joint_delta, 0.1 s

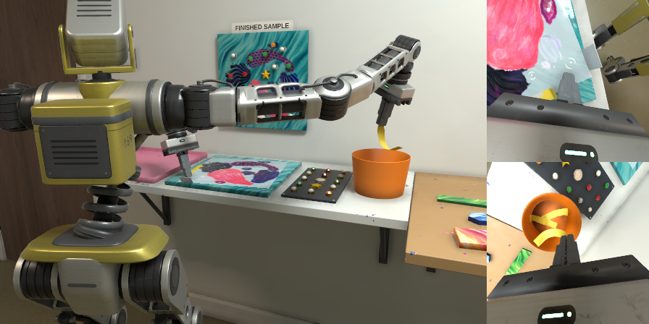R joints 90 85 -55 44 -98 108 -161, 313 -694 210, 26 16 -95, 82 49 31, 1. L joints 90 3 -103 81 -70 66 -67, 380 -103 31, -23 -25 -94, -66 75 -5, 0. Torso joints 340. Base. Camera -869 -394 416, 96 8 -27, 8 -100 -2

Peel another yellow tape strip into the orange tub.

R501498500499497499501499 L496499497498498499499500 B500500500
